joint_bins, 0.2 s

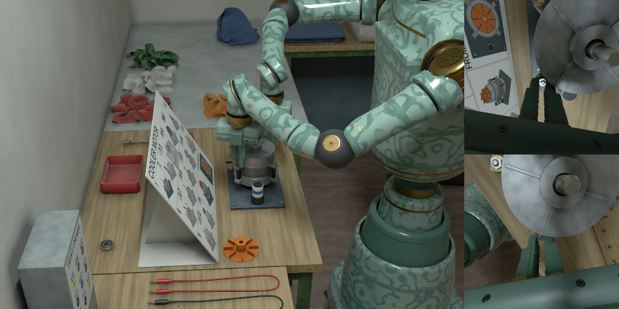R joints 93 17 -104 97 111 -89 33, 439 -34 115, -1 1 -100, 96 -27 -1, 9. L joints 63 10 -54 76 96 -131 -8, 539 73 115, 2 0 -100, -96 27 -2, 9. Torso joints 328. Base. Camera 635 1354 946, -5 -84 -53, -100 7 -1

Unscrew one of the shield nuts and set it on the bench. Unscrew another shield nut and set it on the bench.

129 128 127 129 128 129 135 0 128 128 128 128 128 128 120 0 128 128 128 128
